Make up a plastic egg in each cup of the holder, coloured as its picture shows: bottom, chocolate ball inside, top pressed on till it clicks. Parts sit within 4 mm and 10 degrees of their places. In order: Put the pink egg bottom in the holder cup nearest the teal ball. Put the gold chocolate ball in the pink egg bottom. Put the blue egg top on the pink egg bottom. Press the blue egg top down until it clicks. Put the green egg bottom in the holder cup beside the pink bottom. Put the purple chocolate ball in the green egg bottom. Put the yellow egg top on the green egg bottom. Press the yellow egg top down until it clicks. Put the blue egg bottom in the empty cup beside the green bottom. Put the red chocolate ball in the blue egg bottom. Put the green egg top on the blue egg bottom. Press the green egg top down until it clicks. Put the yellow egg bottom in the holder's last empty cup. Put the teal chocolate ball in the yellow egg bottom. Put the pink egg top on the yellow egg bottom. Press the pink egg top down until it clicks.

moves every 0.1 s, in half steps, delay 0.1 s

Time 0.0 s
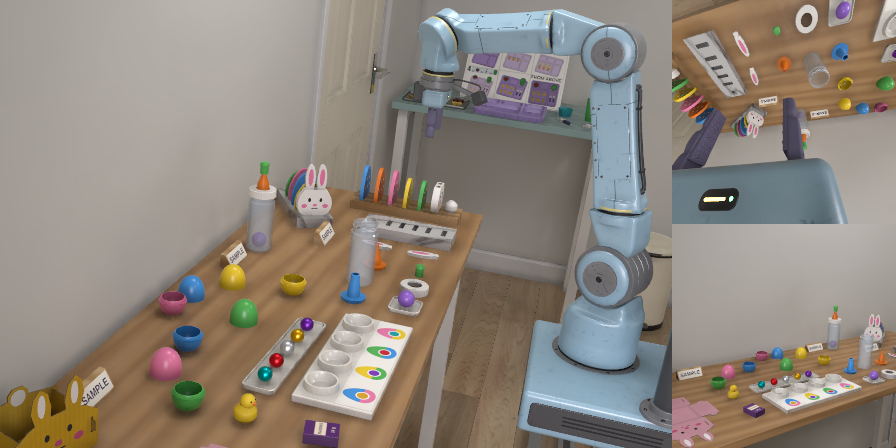C520 R559609689500600500474500404072e630552650

hold
B500503500
B500513500
B500525500
B500537500
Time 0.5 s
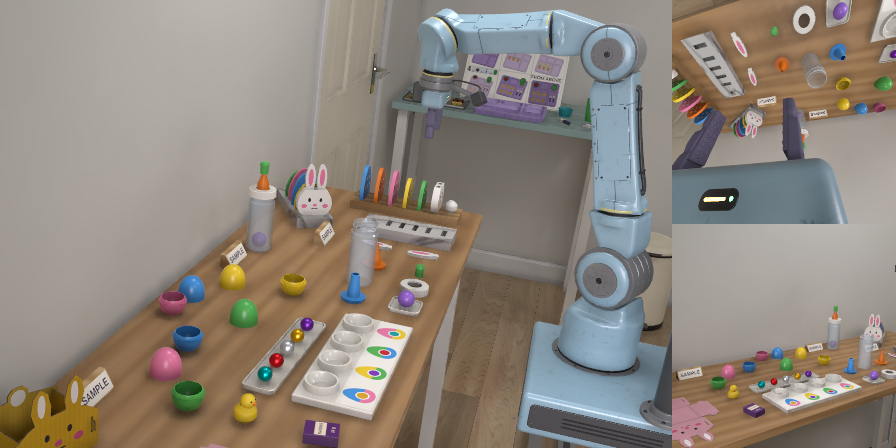C520 R558609684500600500474500404072e629552645

B500547500
B500555500
B500559501
B500560501
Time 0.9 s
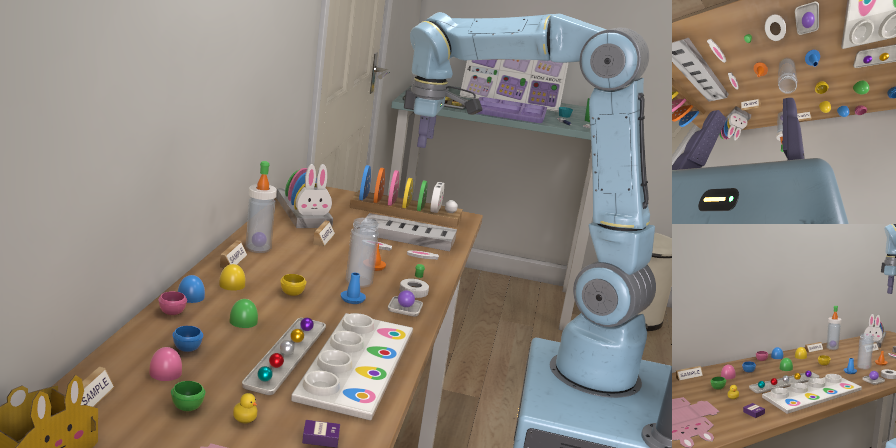C520 R552609665500600500474500404072e624552629

B500560500
B500558500
B500553500
B500544500
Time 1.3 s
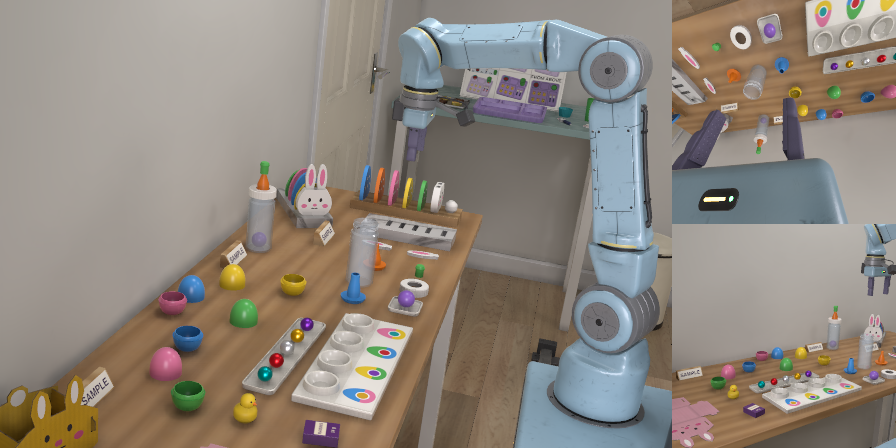C520 R545609640500600500474500404072e617552604

B501534500
B501522500
B499510500
hold
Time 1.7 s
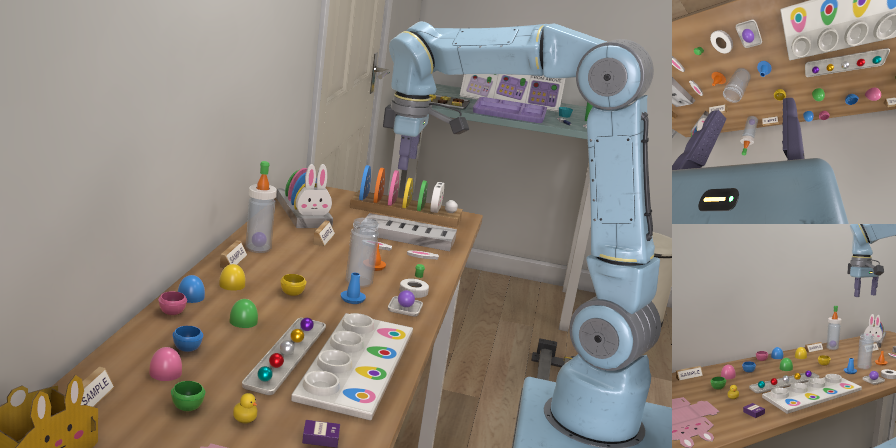C520 R541609627500600500474500404072e613552588

hold
hold
hold
hold
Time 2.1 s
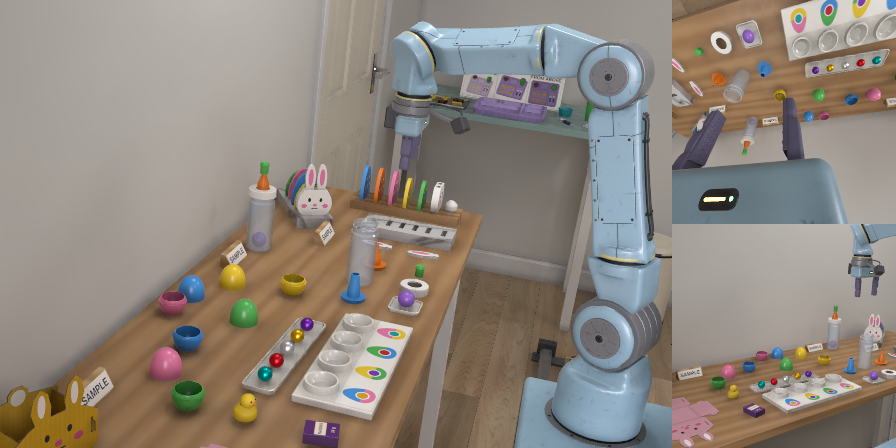C520 R542609627500600500474500404072e613552588

hold
hold
R482510499500498500493
R462522495500496502500
R436534493499494504500
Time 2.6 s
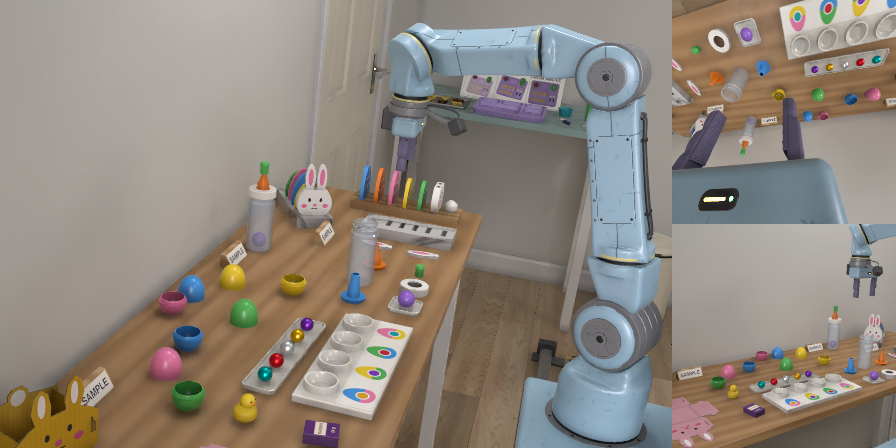C520 R537611627499600500475500403065e610553590

R419544490501490506500
R408550490501488506500
R408550490501488508500
R408550490500488510500
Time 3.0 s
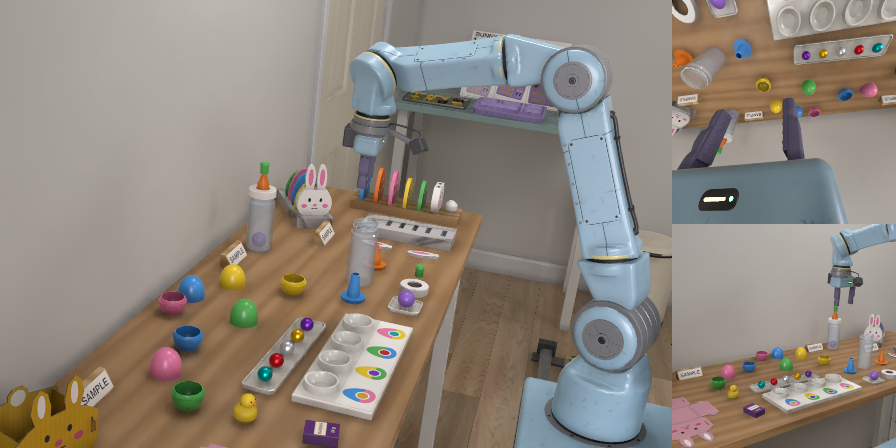C520 R519622625495600500483499401065e597558597

R406550489500486510500
R406550489500486510500
R404552489500486510500
R406550489500484510500
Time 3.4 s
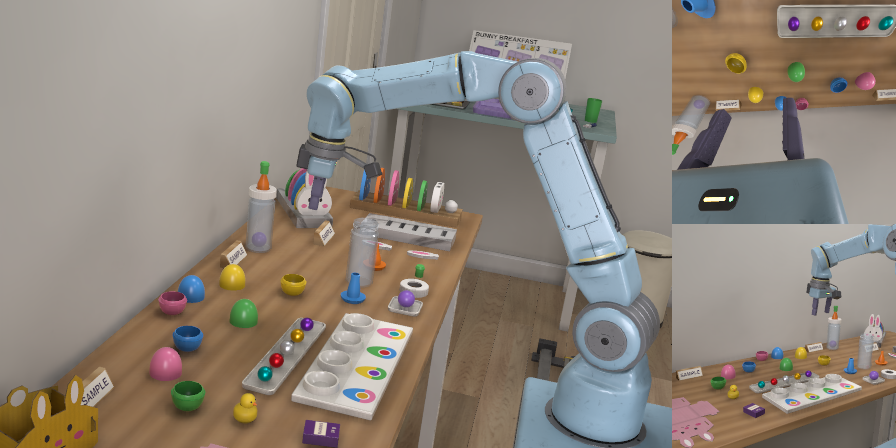C520 R501631623489599499492498400065e586564601

R407550487500484510500
R408550490500484510500
R404552489500484510500
R404552489500486510500
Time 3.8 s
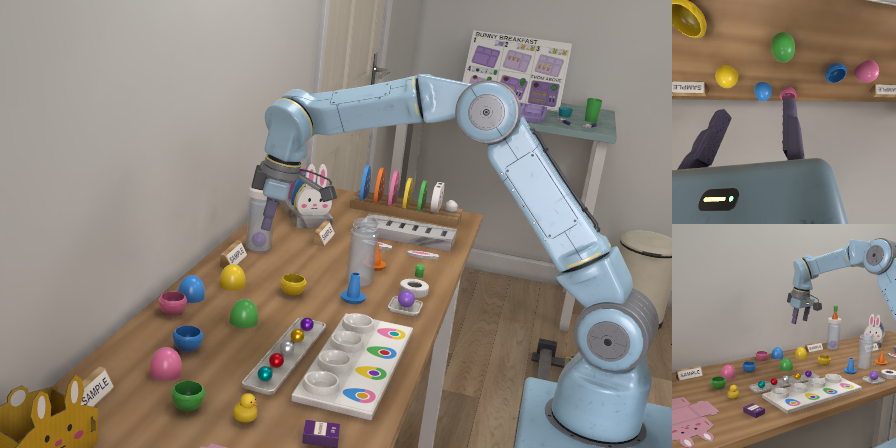C520 R480642620482598497505498400065e570575605

R408550490502486511500
R406550489502486511500
R406554489501486508500
R415560489501488508500
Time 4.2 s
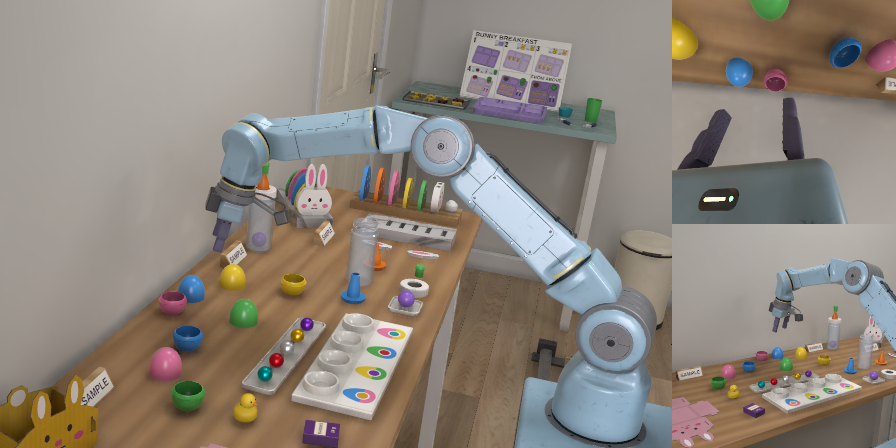C520 R457655618476597495517499401065e550597606

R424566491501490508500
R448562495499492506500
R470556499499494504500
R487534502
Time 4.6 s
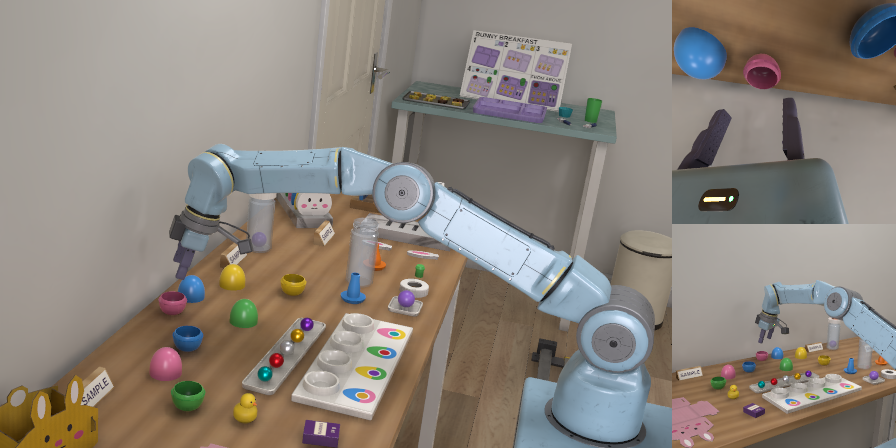C520 R446667616473596493523499403065e541613605

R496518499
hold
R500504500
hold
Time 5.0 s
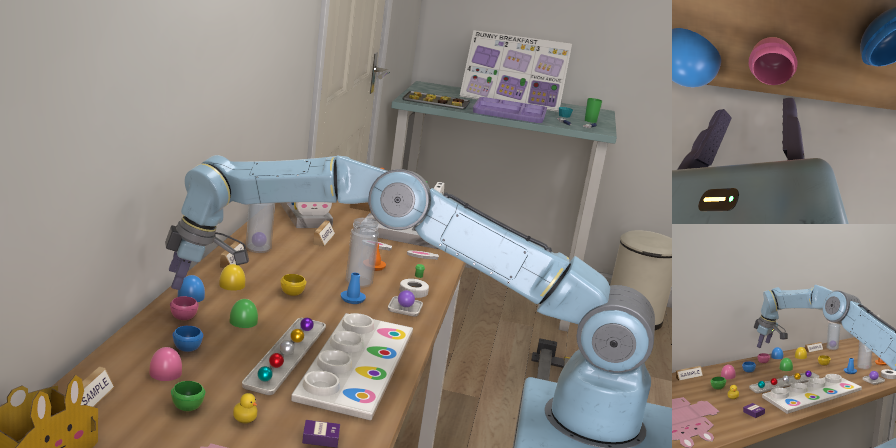C520 R445671616472596493523500403065e540616605

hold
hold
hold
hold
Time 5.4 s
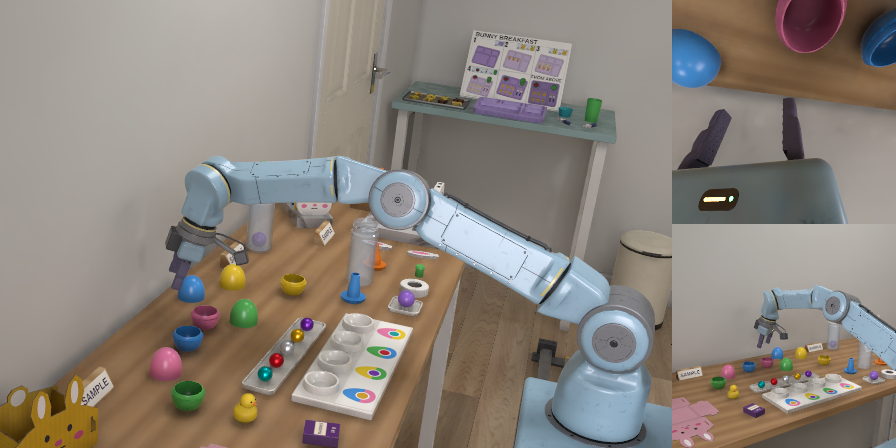C520 R445671616472596493523500403065e540616606

R507498493501502496500
R517498487502506490500
R524500480503510484500
R527502476504514478500
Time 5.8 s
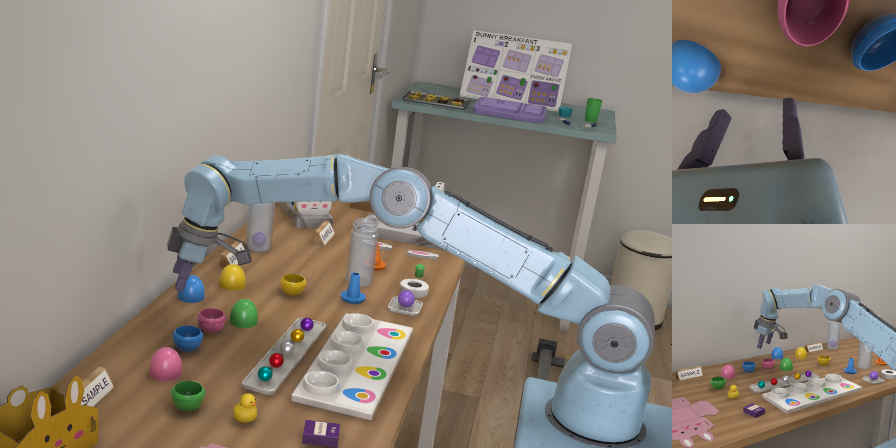C520 R448671614478597495519499402065e540614603

R529500473504516476500
R529500475504514478500
R524498480503510482500
R519500485502508486500
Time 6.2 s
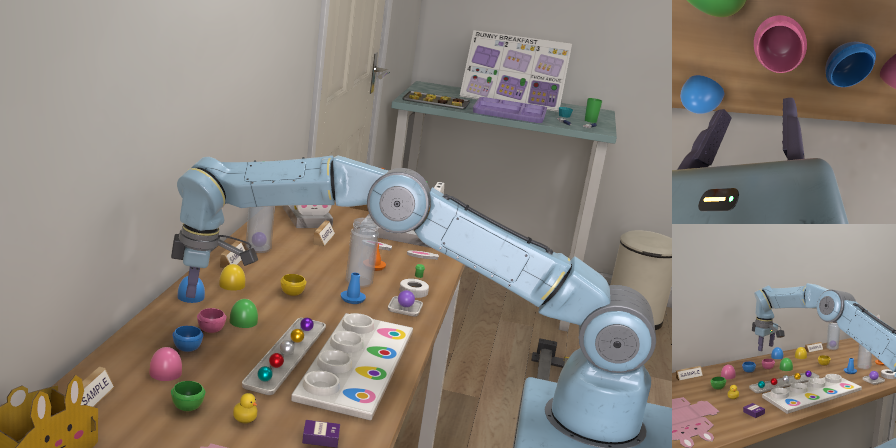C520 R454671609492600499509500400065e538614598

R512500488500506490500
R507500493
R503502496500500498500
hold
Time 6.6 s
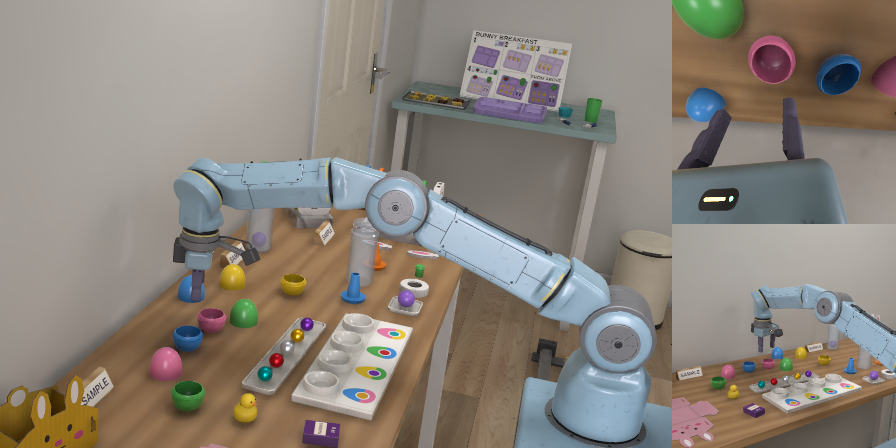C520 R456671607498600500506500400065e538614596

hold
hold
hold
R509500494500508500500
R519500485500516498500
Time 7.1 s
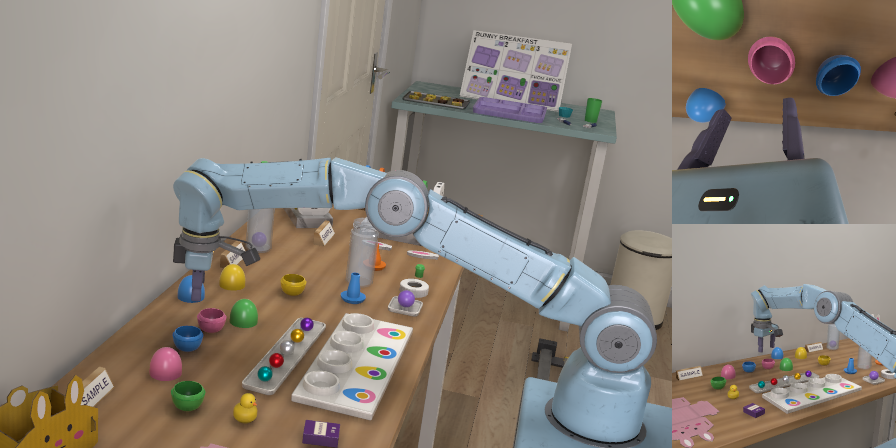C520 R456671606498600500505500400065e538615596

R524498480500520498500
R522502482500520498500
R519500487500514498500
R512500490500508500500
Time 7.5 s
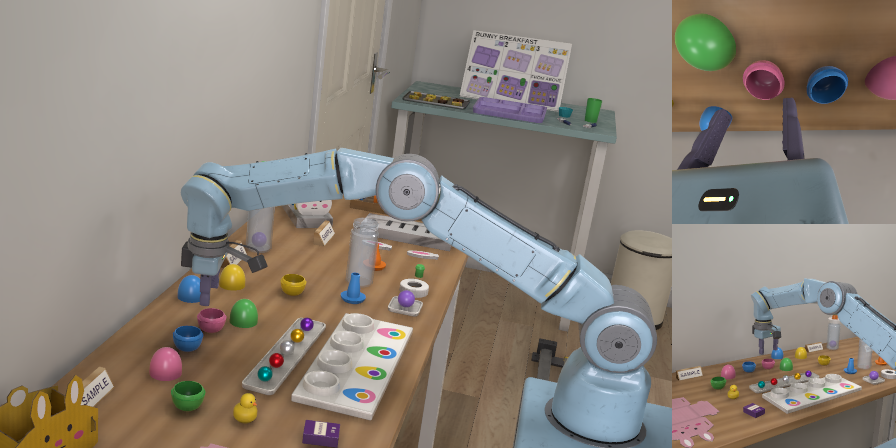C520 R461671602500600500490500400065e541606594

R503500494500504500500
hold
hold
hold
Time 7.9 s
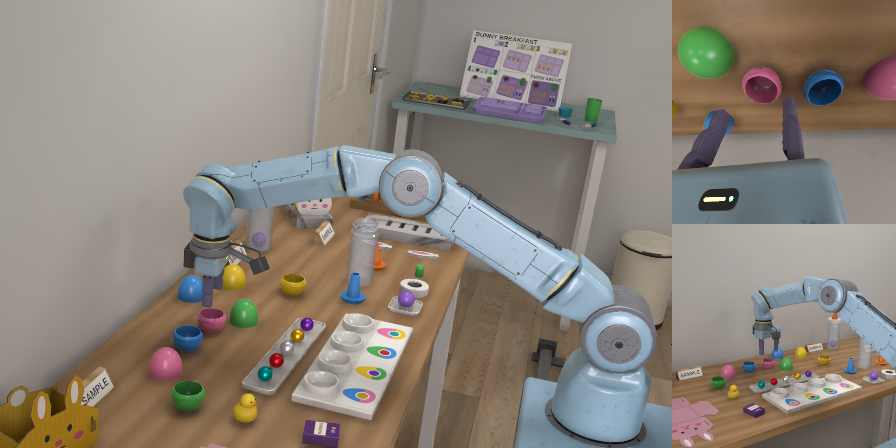C520 R462671601500600500488500401065e542605594

hold
R500520502
R500538502
R498548502
R500544502e494518513
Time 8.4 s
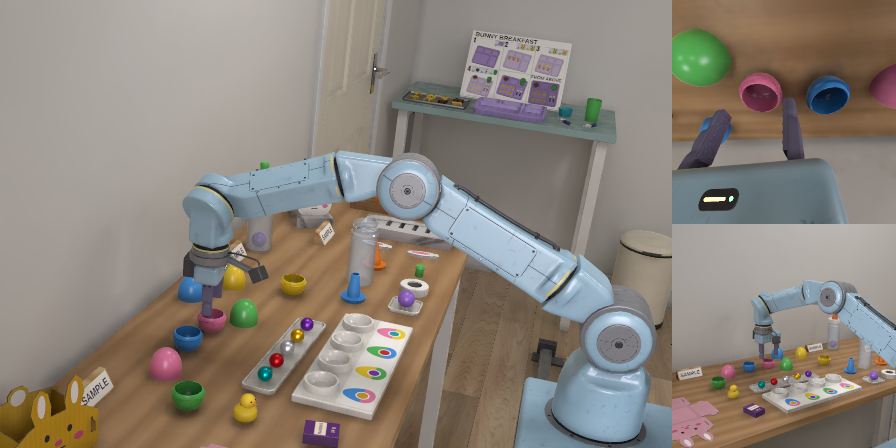C520 R462677602500600500488500401065e541606594

R501532504
R501516508
hold
hold
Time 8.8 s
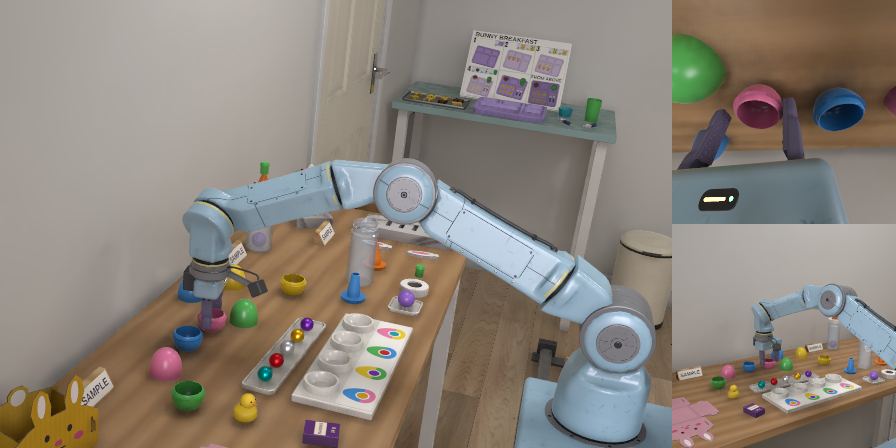C520 R462683603500600500488500401065e540609596

R500500500500500500486
hold
hold
hold
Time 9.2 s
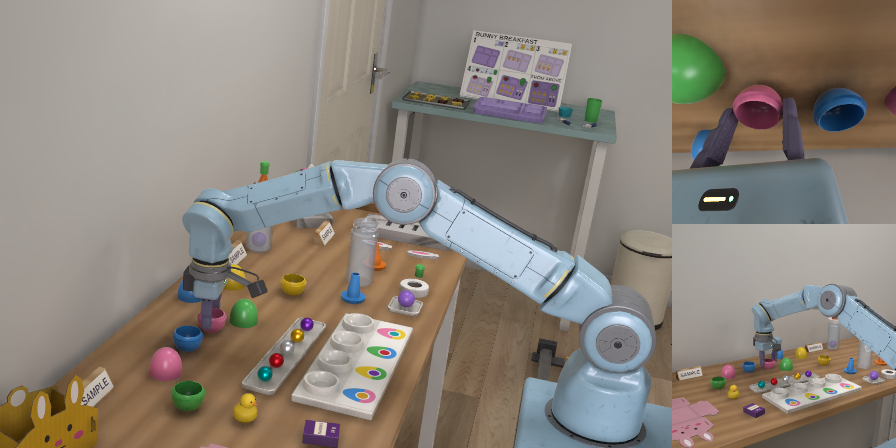C520 R462683603500600500488500401051e540609596

hold
hold
R500480500
R504460499
R519442483500502500500
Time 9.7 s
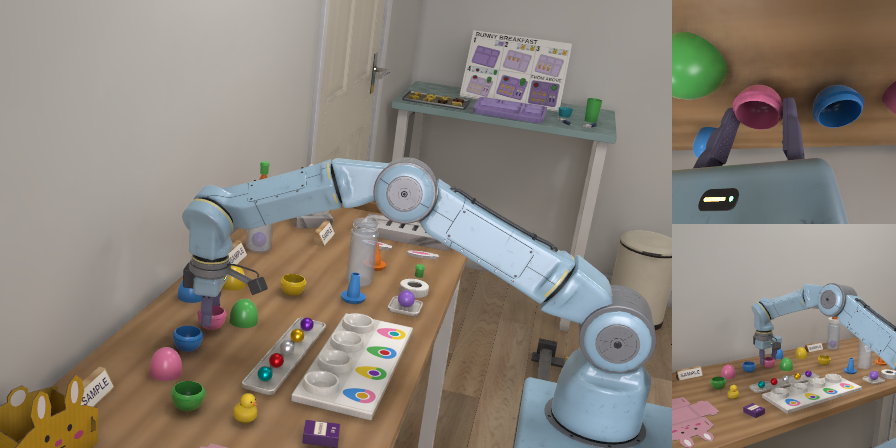C520 R462680603500600500488500401051e540609596

R537436466500504500500
R554450449500506500500
R566472439500508500500
R573488432500508500500
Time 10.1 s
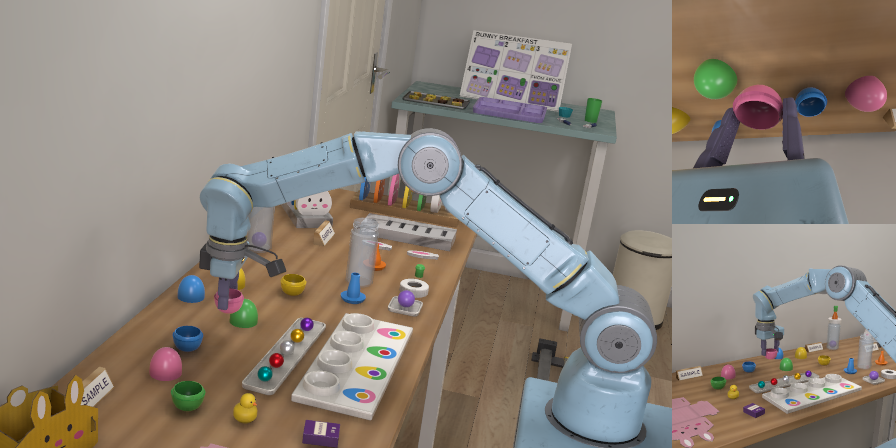C520 R471669594500600500485500401051e547595593

R575492430500508500500
R573496432500508498500
R573498432498508498500
R575496432498508500500
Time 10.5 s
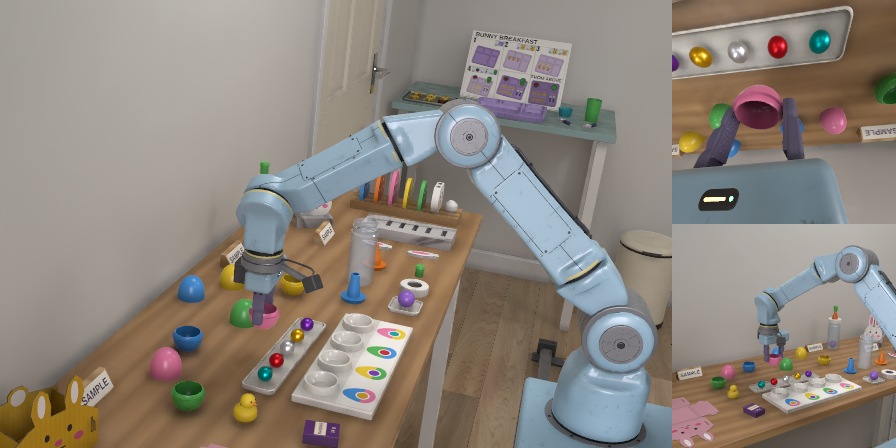C520 R489667577500600500478500402051e561578584

R575496432500508500500
R573496432500506498500
R568498435500504498500
R554506449500504500500
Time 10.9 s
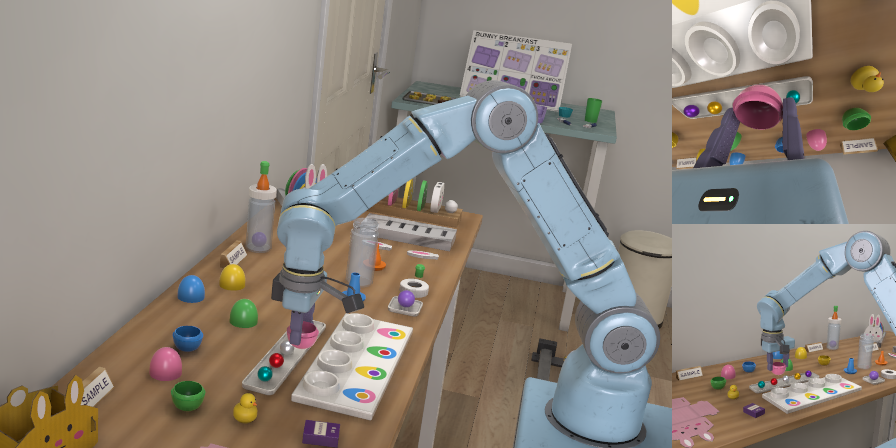C520 R503667564500600500473500404051e569571578

R539514464
R520516481
R507512493
hold
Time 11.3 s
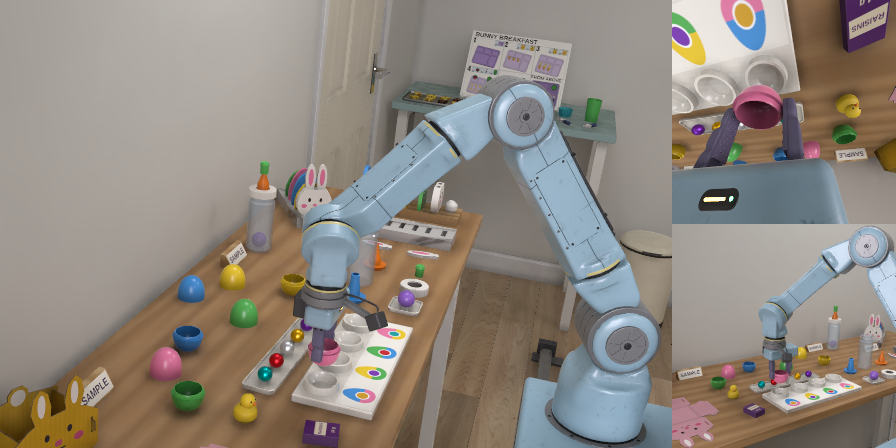C520 R511669557500600500472500404051e573568574

hold
R500500500500502500500
hold
hold
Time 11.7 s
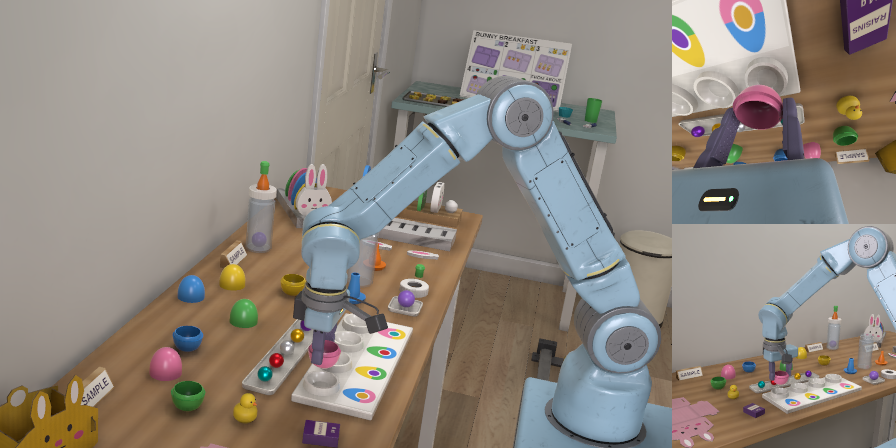C520 R511670557500600500471500404051e573568574

hold
R500516498
R501532496
R501540496
R500536498
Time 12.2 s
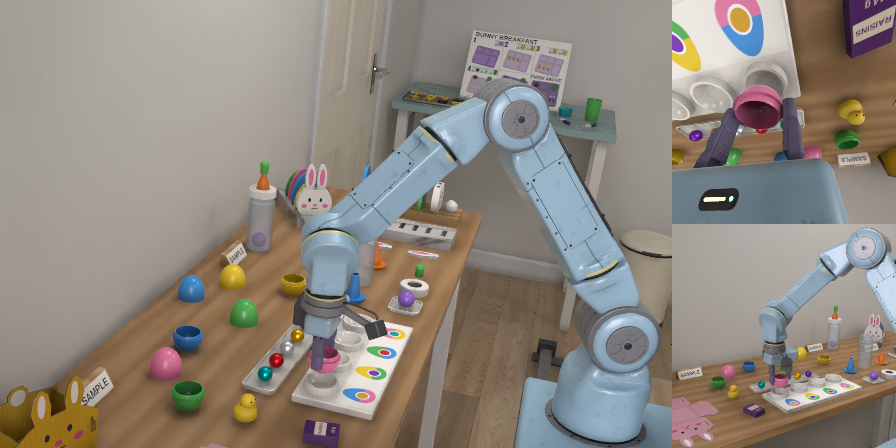C520 R511673557500600500471500404051e571569574

R500526498
R500516498500500500506
hold
hold
